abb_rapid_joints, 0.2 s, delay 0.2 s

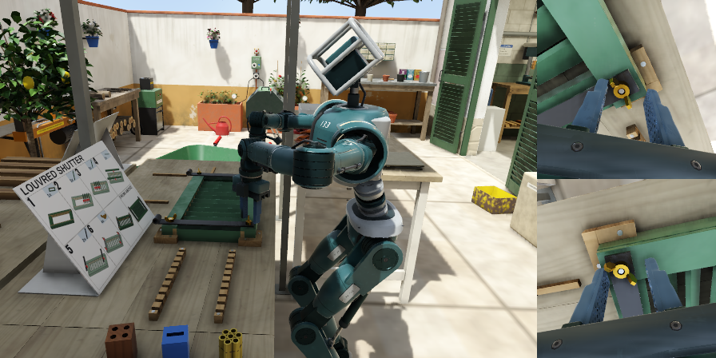R joints 72 53 -69 128 86 -102 70, 354 -192 78, 1 0 -100, -3 100 0, 40. L joints 110 64 -111 130 -85 83 -67, 346 243 78, 0 0 -100, -76 65 0, 41. Torso joints 354. Base. Camera 273 1274 569, 2 -94 -34, -100 -3 3
T_ROB_R: MoveAbsJ [72.4,53.4,-68.7,128.0,85.5,-101.5,70.4], vmax, fine, tool0;
T_ROB_R: g_MoveTo 40.5;
T_ROB_L: MoveAbsJ [109.7,64.2,-110.6,129.6,-85.2,82.6,-66.8], vmax, fine, tool0;
T_ROB_L: g_MoveTo 40.5;
Set_torso [353.8];
Set_base [0.0,0.0,0.0];

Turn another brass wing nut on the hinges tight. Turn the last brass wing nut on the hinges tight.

T_ROB_R: MoveAbsJ [72.6,48.7,-69.5,131.0,85.8,-102.9,78.0], vmax, fine, tool0;
T_ROB_L: MoveAbsJ [110.1,69.2,-110.3,136.6,-86.2,83.8,-64.5], vmax, fine, tool0;
Set_base [-0.1,-0.2,0.0];
